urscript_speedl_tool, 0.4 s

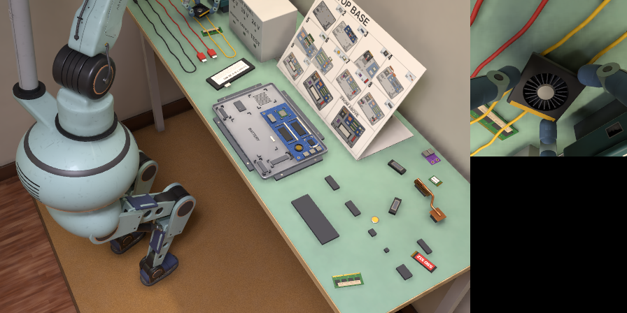R -116 1166 1575, 0 100 1, 71 -1 71, 60, tips 0 -36 146, 33 19 146, -34 19 146. Base. Camera 1199, 0 78 63, 100 0 0

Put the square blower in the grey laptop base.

speedl(in_tool([-0.020, -0.015, -0.031, -0.01, 0.00, -0.01]), a=5)
rq_move(174)
set_thumb([0.000, 0.000, 0.000])
set_index([0.000, 0.000, 0.000])
set_middle([0.000, 0.000, 0.000])
set_base([0.000, 0.000, 0.000])
